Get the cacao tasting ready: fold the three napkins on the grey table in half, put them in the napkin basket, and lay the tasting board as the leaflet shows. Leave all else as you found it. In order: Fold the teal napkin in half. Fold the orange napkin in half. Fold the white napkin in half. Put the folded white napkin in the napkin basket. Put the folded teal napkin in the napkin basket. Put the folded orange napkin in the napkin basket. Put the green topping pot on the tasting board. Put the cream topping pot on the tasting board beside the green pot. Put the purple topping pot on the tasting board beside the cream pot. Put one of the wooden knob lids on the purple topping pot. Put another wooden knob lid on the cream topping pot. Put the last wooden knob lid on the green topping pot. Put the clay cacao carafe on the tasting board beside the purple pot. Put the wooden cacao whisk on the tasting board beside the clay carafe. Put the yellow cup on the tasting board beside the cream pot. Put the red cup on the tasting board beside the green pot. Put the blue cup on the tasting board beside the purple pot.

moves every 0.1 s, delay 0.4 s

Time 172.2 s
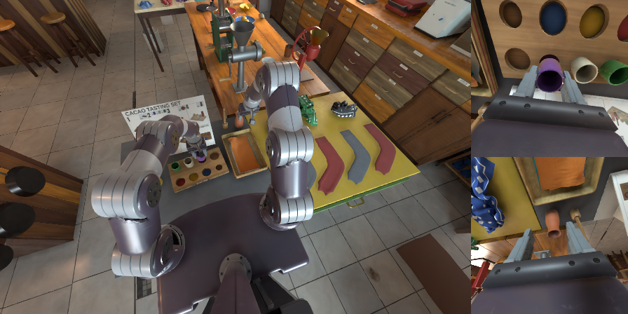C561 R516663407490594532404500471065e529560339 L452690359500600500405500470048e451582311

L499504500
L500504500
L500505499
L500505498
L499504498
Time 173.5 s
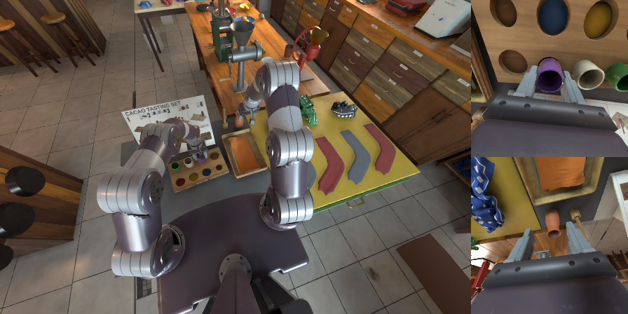C561 R515663407490594532404500471065e529560339 L452697360500600499405499470048e451587313

L499504499
L500499499
hold
hold
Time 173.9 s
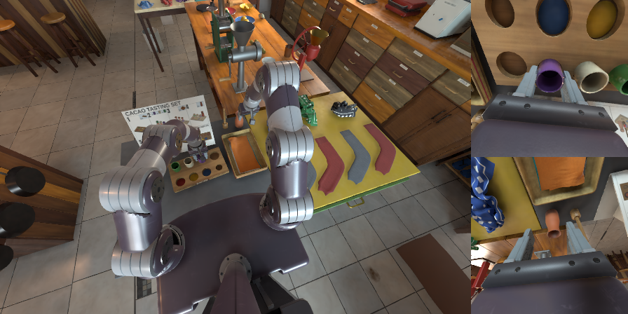C561 R515663407490594532404500471065e529560339 L452699360500600500404500471048e451589314

L499499499
hold
hold
L500499499500500500510
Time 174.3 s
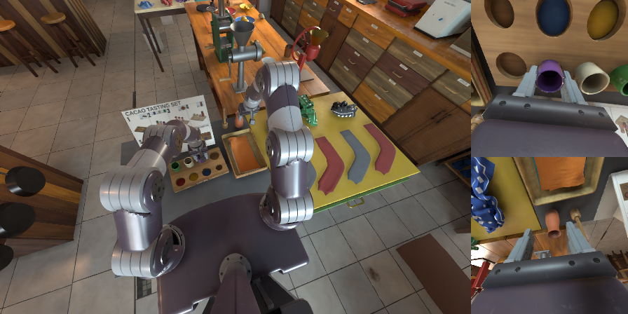C561 R515663407490594532404500471065e529560339 L452699360500600500404500471048e451589313

L500499499500500500507
hold
hold
hold
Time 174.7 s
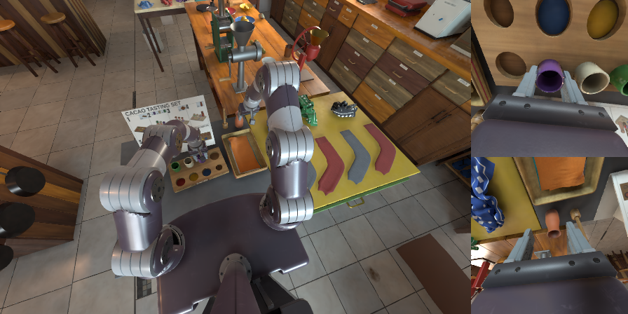C561 R515663407490594532404500471065e529560339 L452699360500600500404500471055e451589314

hold
L499490498500499499500
L498480497
L493476493
L486477488
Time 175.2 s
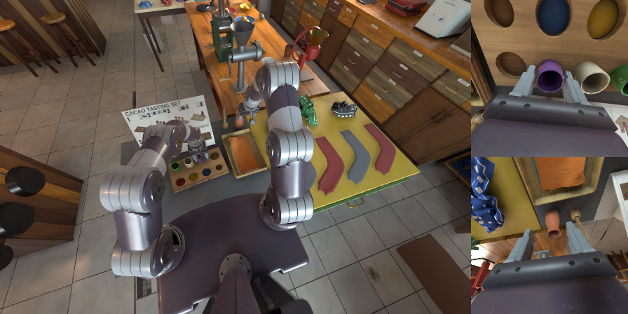C561 R515663407490594532404500471065e529560339 L452698360500600500404500470055e451589313

L477483481
L470489475
L468493473
L468494473499500500497
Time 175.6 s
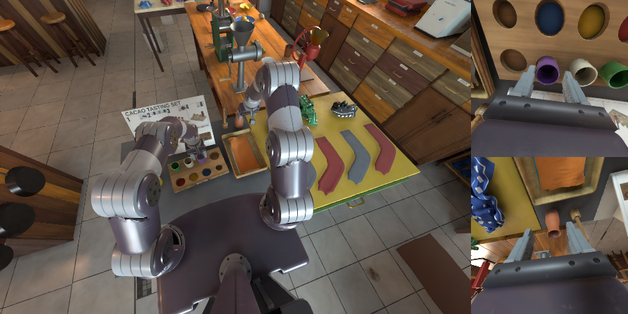C561 R515663407490594532404500471065e529560339 L449690357500600501405501470055e449581310

L467495473
L467497472
L468499472
L468500472499500501495
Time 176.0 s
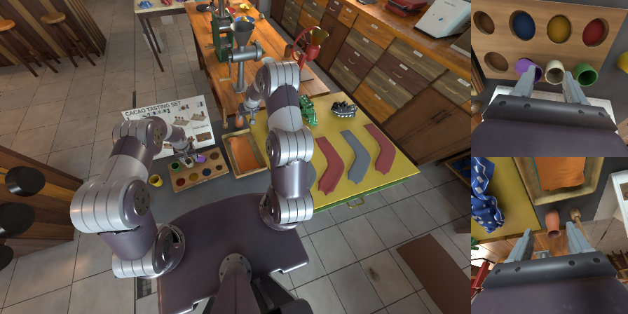C561 R516663407490594532404500471065e529560339 L437686347501600501405501470052e442574304

L467500473
L467500473
L467499472
L468499472500500501495
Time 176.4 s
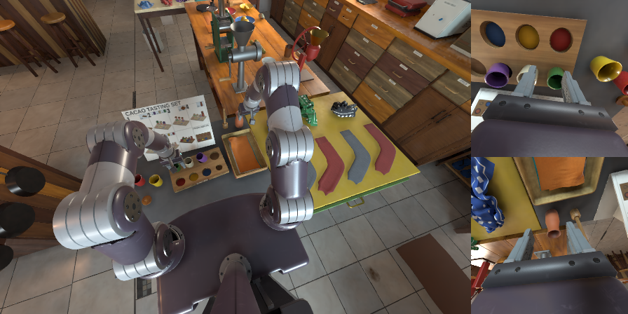C561 R516663407490594532404500471065e529560339 L423686335501600500405501470047e434570299

L468500472
L467500473
L468502473
L469505473
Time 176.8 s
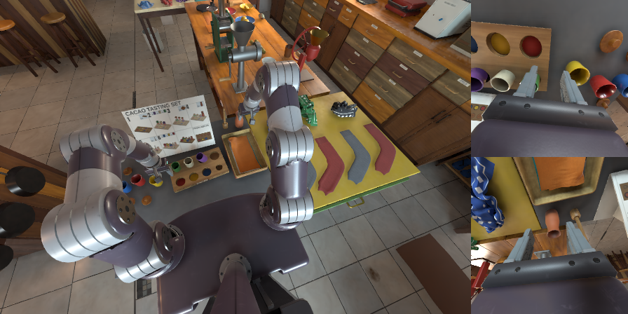C561 R516663407490594532404500471065e529560339 L410686324501600500405501470042e425568293

L470512474
L472517475499500501497
L474517478499500501497
L478515481
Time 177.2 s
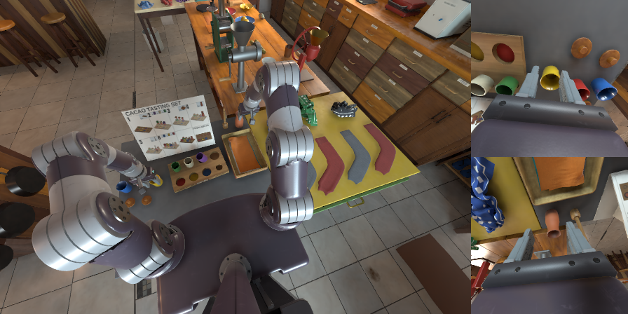C561 R516663407490594532404500471065e529560340 L395687312501600501405501470042e417568287

L484512485
L489508489
L494504494
hold
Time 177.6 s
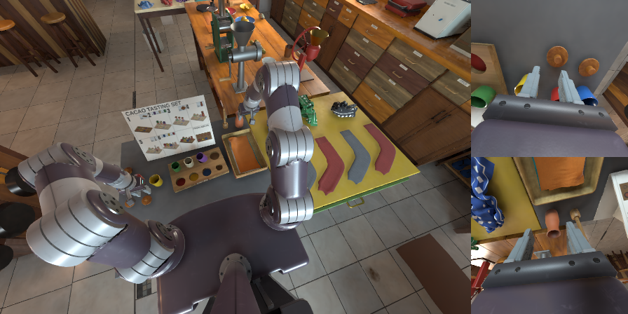C561 R516663407490594532404500471065e529560340 L386694304501600500405501470039e408574283

hold
hold
hold
hold
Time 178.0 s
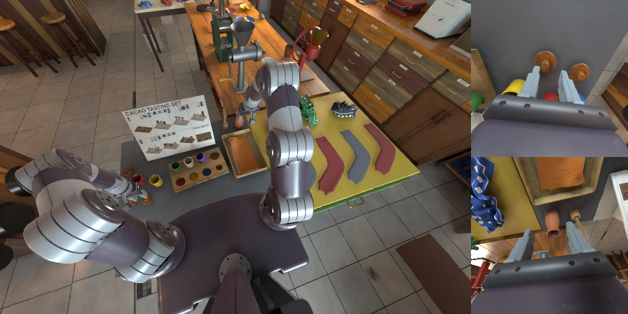C561 R516663407490594532404500471065e529560340 L383696301501600500405501470039e406576282

L501499500
hold
hold
L501499499
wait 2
L503502498
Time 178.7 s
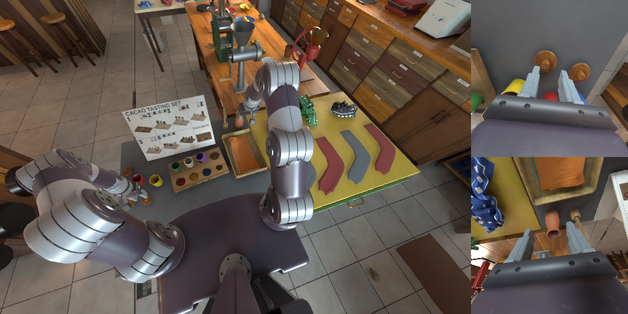C561 R516663407490594532404500471065e529560340 L383696301500600500405500470039e406576282

L505504498500500500495
Re499501501 L507507497e503507499
L507509497
L506511497501500501496
L504511497
L502509498
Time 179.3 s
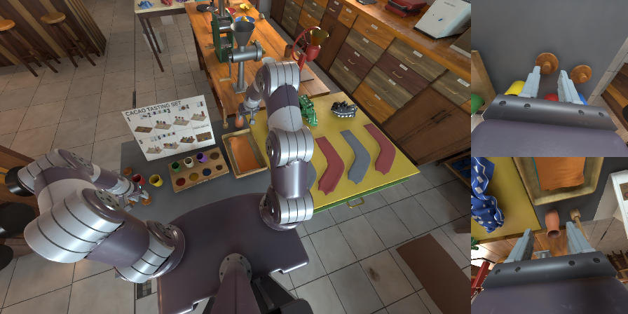C561 R516663407490594533404500471065e529560340 L385698301501600500405500470034e407577282

L501506499
hold
hold
L501499499500499500497
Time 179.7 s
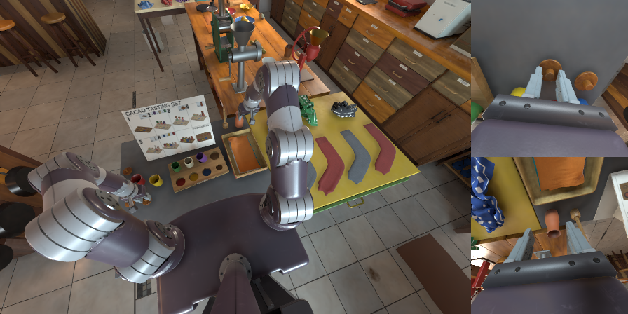C561 R516663407490594533404500471065e529560340 L386703300500600500405500470030e406581283

L500499499500500500497
L500499500500500500500
hold
hold
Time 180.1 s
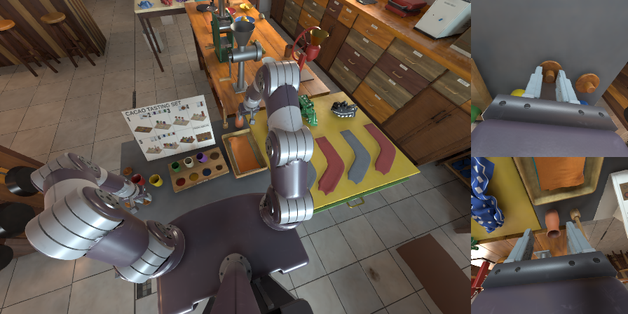C561 R516663407490594532404500471065e529560340 L386704300500600500405500469026e406581283

hold
L501499499500500500497
L501499499500500500497
L501499499500500500497
hold
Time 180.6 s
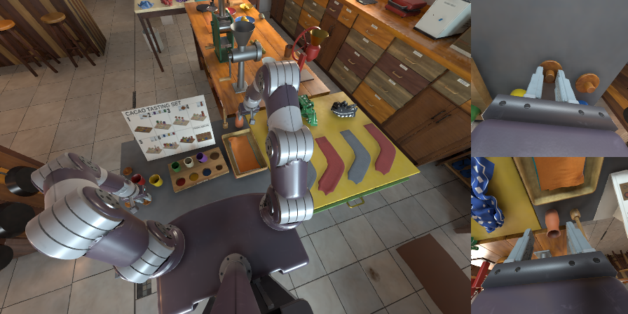C561 R516663407490594532404500471065e529560340 L386704300500600500405500469027e406581283

L500500499500500500497
hold
L500499499500500500497
hold
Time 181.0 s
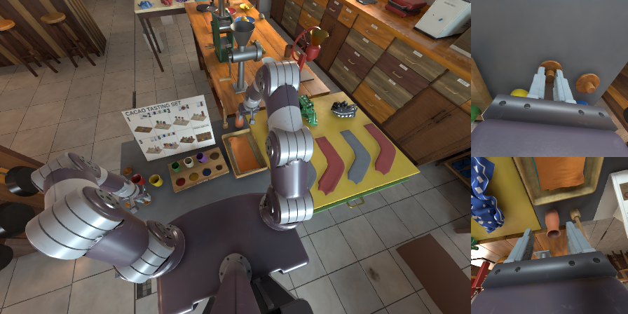C561 R516663407490594532404500471065e529560340 L386704300500600500405500469021e406581283

L500499499500500500497
hold
L501499500501500500497
L501499500501500500497
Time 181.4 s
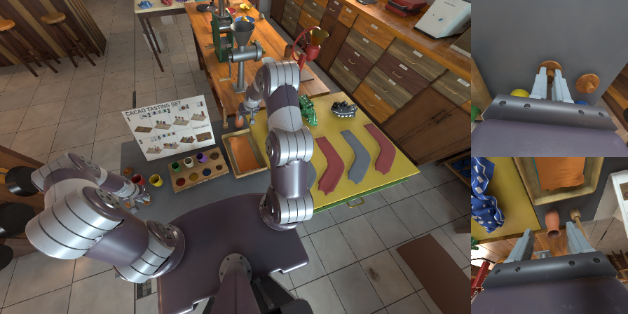C561 R516663407490594532404500471065e529560340 L386704300500600500405500469015e406581283

L501499499500500500497
L500499499500500500497
L500500499500500500497
L501499499500500500497
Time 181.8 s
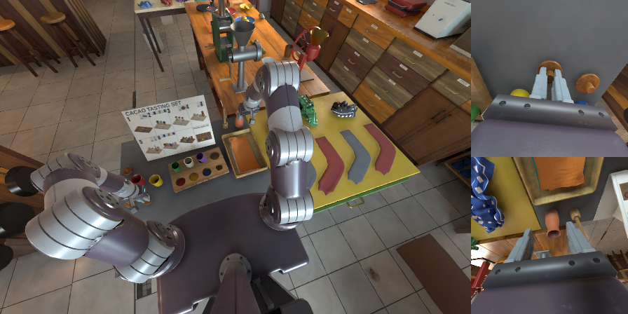C561 R516663407490594532404500471065e529559340 L386704300500600501405500469015e406581283

L501495499
L500487499500500501497
L500477499500500501497
L501468500500500500497
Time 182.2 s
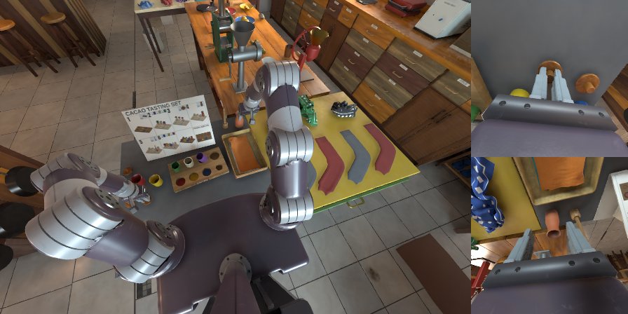C561 R516663407490594532404500471065e529560340 L386704300500600500405500469015e406581283

L504465501500500499497
L507466504
L513473510500500500497
L520481517500500500497
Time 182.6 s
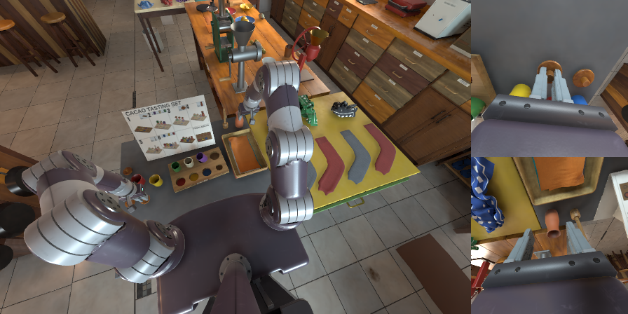C561 R516663407490594532404500471065e529560340 L386695300499600500405500469015e409574281

L525488521500500499497
L528494523
L529498524
L529499524
